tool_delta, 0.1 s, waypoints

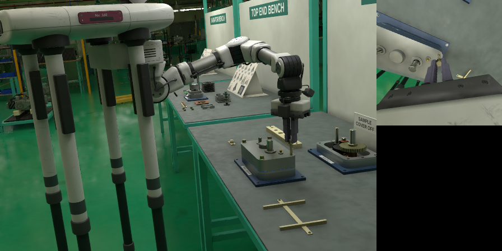R 292 355 1186, 0 100 0, 70 0 -72, 12. Base. Camera 1309, -2 23 97, 100 9 0

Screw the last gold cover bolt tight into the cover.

R500500508500500501489 B500500500
